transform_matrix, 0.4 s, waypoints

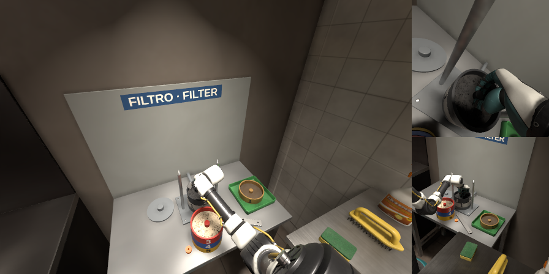R 519 -392 111, 0 0 -100, 98 -18 0, 16, tips 15 30 124, 23 62 125, 6 61 125, -10 43 56, -22 42 51. Base. Camera 62 -62 790, 66 -54 -52, -63 -78 0
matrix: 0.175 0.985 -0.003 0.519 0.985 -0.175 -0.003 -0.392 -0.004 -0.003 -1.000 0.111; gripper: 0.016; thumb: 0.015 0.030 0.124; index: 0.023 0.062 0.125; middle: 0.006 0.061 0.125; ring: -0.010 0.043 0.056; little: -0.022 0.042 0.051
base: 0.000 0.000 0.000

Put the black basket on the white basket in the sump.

matrix: 0.183 0.983 -0.001 0.519 0.983 -0.183 -0.004 -0.393 -0.004 0.000 -1.000 0.109; gripper: 0.002; thumb: 0.015 0.042 0.120; index: 0.022 0.056 0.123; middle: 0.006 0.055 0.123; ring: -0.011 0.043 0.056
